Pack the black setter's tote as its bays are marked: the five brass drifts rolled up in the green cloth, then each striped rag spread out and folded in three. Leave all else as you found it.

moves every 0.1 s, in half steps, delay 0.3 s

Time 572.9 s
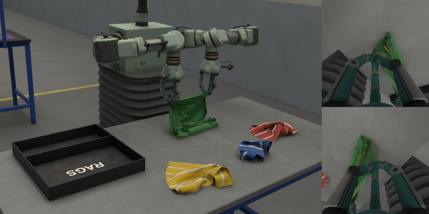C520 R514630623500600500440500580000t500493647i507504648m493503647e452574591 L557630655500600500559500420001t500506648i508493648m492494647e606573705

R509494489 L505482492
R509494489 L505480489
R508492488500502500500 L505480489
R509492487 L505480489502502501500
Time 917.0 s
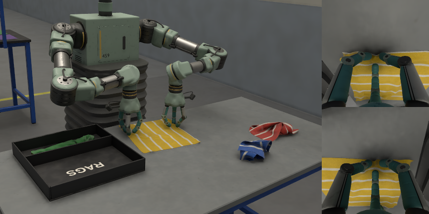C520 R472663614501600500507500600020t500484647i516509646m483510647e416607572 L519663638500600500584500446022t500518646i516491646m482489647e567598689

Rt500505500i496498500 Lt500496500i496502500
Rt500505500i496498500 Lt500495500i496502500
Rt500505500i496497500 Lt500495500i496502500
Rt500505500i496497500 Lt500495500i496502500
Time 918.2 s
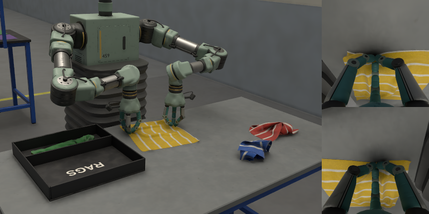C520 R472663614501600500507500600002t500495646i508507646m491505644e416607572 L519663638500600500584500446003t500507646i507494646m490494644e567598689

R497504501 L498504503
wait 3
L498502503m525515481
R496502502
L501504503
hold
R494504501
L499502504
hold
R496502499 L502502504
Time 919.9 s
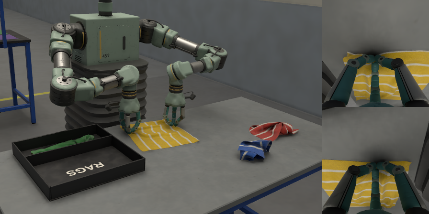C520 R471663614501600500506500600001t500495646i507507646m491506644e415607572 L520663639500600500584500446002t500506646i506494646m490493644e567598690

R494504501
L502504504
hold
hold
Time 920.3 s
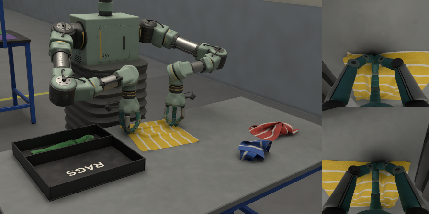C520 R471663614501600500506500600001t500495646i507508646m491506644e415607572 L520663639500600500584500446002t500506646i506494646m490493644e567598690

L499502504
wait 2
R496498499 L501498503
R496494499501498503500 L501492503
R497482498 L500482500
R499470497 L500470500501498498500
R503454495499498502500 L499456497
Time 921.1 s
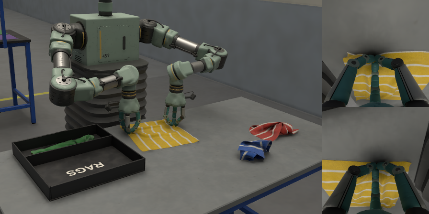C520 R471663614501600500506500600001t500495646i507508646m491506644e415607572 L520663639500600500584500446002t500506646i506494646m490493644e567598690

R504444491501496503500 L500444493501496498500
R508438481 L503438485500496500500
R510434473500494500500 L504434479500494500500
R513434465500494500500 L506434473
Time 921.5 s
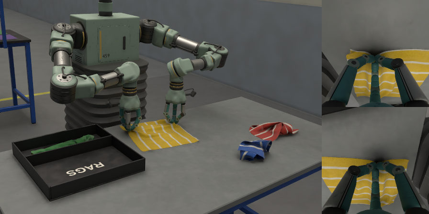C520 R472659613500600500505500600001t500495646i507508646m491506644e416605571 L520659638500600500585500447002t500506646i506494646m490493644e567596690

R513432461500494500500 L508430469500494500500
R514430457500494500500 L508430469
R514428457500492500500 L509428468500494500500
R516428458500492500500 L510428466500494500500
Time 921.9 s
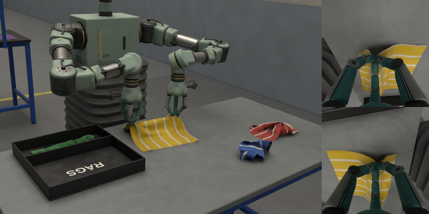C520 R474649608499600500502500600001t500495646i507508646m491506644e417597569 L521648635500600500586500449002t500506646i506494646m490493644e568590687

R517426456500492500500 L510428466500494500500
R517428456500494500500 L511428464498494499500
R517428456500494500500 L511428464
R518428457 L511426464500496500500
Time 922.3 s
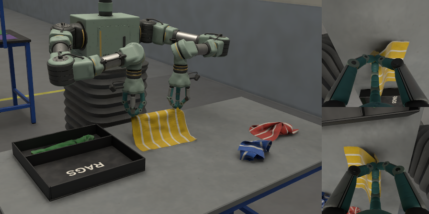C520 R476637601499600501498499600001t500495646i507508646m491506644e416588567 L523637629500600500588500452002t500506646i506494646m490493644e567582683

R519428455500496500500 L513426465500496500500
R519428455500496500500 L514428464500496500500
R519428455498494499500 L514428464500496500500
R521428456 L515428462500496500500
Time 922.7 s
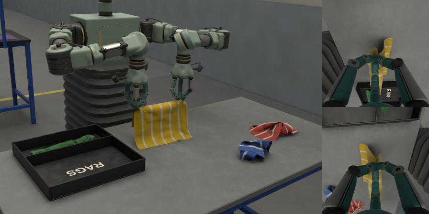C520 R479626594499600501495499600001t500495646i507508646m491506644e416578566 L525626623500600500589500454002t500506646i506494646m490493644e566574680

R521428456498496499500 L517428463498496499500
R521428456500496500500 L517428463498494499500
R520430458500496500500 L516430465
R518436462500496500500 L513436468500496500500
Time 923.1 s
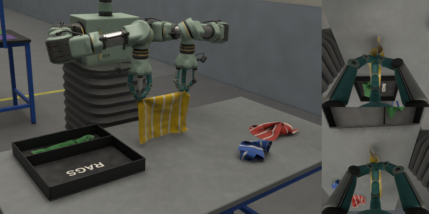C520 R484613585499600501492499600001t500495646i507508646m491506644e417566566 L528613616500600500590500457002t500506646i506494646m490493644e563564676

R515444467500496500500 L511444472
R511456476 L507456478501498498500
R506468483 L504470486
L502482494
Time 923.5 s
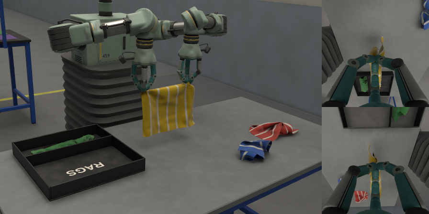C520 R487603578499600501490499599001t500495646i507508646m491506644e419558568 L531603610500600500591500459002t500506646i506494646m490493644e560556673

L501490498
hold
hold
hold
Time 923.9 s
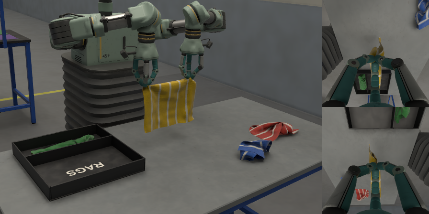C520 R488599576499600501489499599001t500495646i507508646m491506644e420555569 L531599608501600501591500459002t500506646i506494646m490493644e559553671

hold
hold
hold
hold
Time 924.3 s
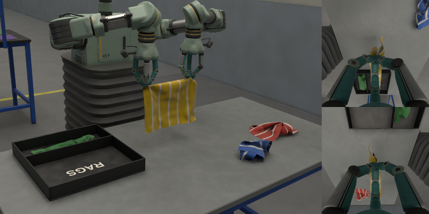C520 R488599576499600501489499599001t500495646i507508646m491506644e420554569 L531599608501600501591500459002t500506646i506494646m490493644e558553671

hold
hold
hold
hold
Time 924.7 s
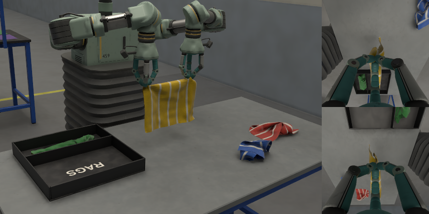C520 R488599576499600501489499599001t500495646i507508646m491506644e420554569 L531599608501600501591500459002t500506646i506494646m490493644e558553671

hold
hold
hold
hold
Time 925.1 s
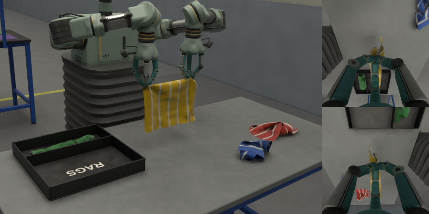C520 R488599576499600501489499599001t500495646i507508646m491506644e420554569 L531599608501600501591500459002t500506646i506494646m490493644e558553671

hold
hold
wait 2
B500495500
B500486500
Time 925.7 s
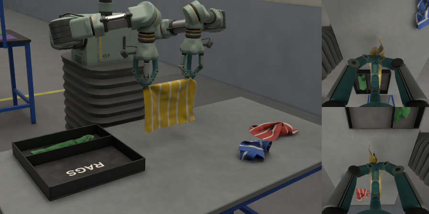C520 R488599576499600501489499599001t500495646i507508646m491506644e420554569 L531599608501600501591500459002t500506646i506494646m490493644e558553671

B500476500
B500466500
B500458500
B500450500
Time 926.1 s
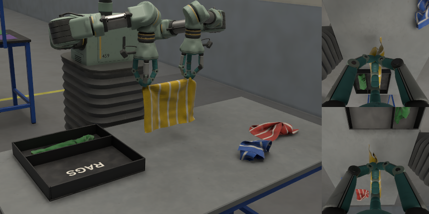C520 R487599575499600501489499599001t500495646i507508646m491506644e418554567 L531599607500600500591500459002t500506646i506494646m490493644e556553670

B500444500
B500440500
B500437500
R499496502 B500435500
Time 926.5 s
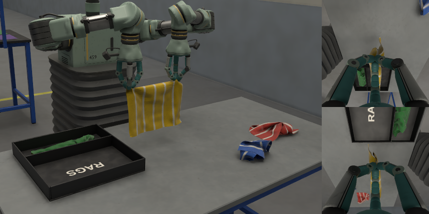C520 R472599564499600501489499599001t500495646i507508646m491506644e403555557 L515599596501600501591500459002t500506646i506494646m490493644e542553659

B500435500
B500437499
B500441499
B500446500
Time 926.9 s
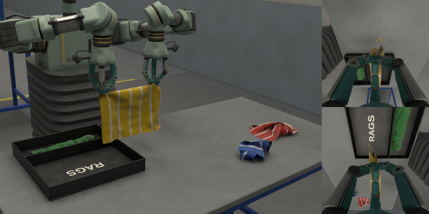C520 R448599546499600501489499599001t500495646i507508646m491506644e376554537 L491599578501600500591500459002t500506646i506494646m490493644e515553640

B500451500
B500459500
B500467500
B499477500
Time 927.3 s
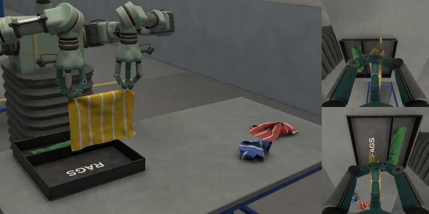C520 R426599531499600501489499599001t500495646i507508646m491506644e357554523 L470599563501600501591499459002t500506646i506494646m490493644e496553625

B499487500
hold
hold
hold
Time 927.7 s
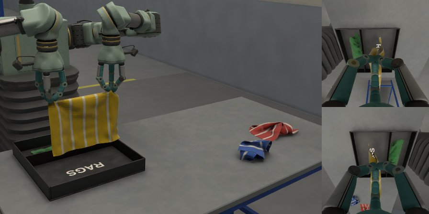C520 R416599523499600501489499599001t500495646i507508646m491506644e348554517 L459599555501600501591499459002t500506646i506494646m490493644e487553620

hold
hold
hold
hold
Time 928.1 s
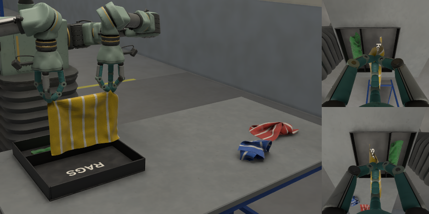C520 R417599524499600501489499599001t500495646i507508646m491506644e348554517 L460599556500600500591500459002t500506646i506494646m490493644e487553619

hold
hold
hold
hold
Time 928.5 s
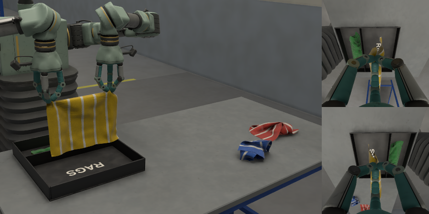C520 R416599523499600501489499599001t500495646i507508646m491506644e348554517 L459599556501600501591500459002t500506646i506494646m490493644e487553619

hold
hold
hold
hold
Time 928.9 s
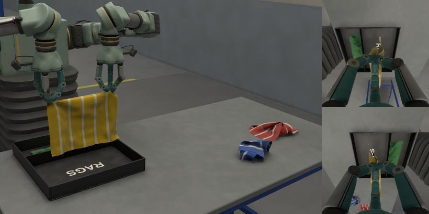C520 R416599524499600501489499599001t500495646i507508646m491506644e348554517 L460599556501600500591500459002t500506646i506494646m490493644e487553619

hold
hold
R496502502 L498502503
R495508504 L495508504
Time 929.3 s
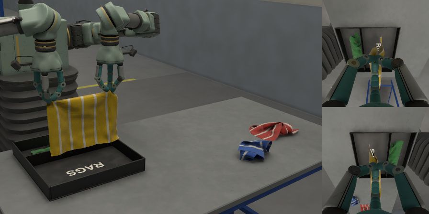C520 R416599524499600501489499599001t500495646i507508646m491506644e348554517 L460599556501600501591500459002t500506646i506494646m490493644e487553619

R493518507 L493518507
R492528509 L490530508
R488540511498500499500 L489540510
R485546512 L488548511
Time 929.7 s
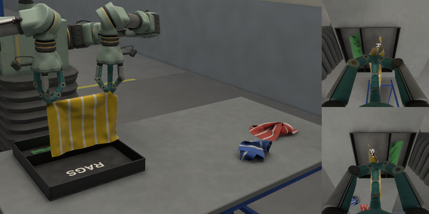C520 R416600524499600501489499599001t500495646i507508646m491506644e348555517 L459600556501600501591500459002t500506646i506494646m490493644e487554619

R486550510 L488550511499498502500
R490550508 L490552508
R497548501498500499500 L497548501
R503544492 L503546492498500499500
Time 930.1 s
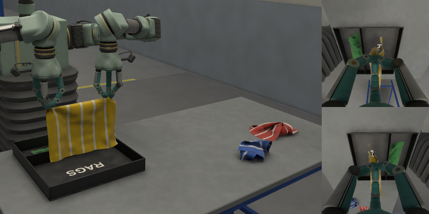C520 R415606525499600500489500599001t500495646i507508646m491506644e346559516 L458605557501600500591499459002t500506646i506494646m490493644e488558619

R508538484497500498500 L510538485
R514530478 L514532478497500498500
R518524476497500498500 L518524476
R519520474 L519522474497500498500
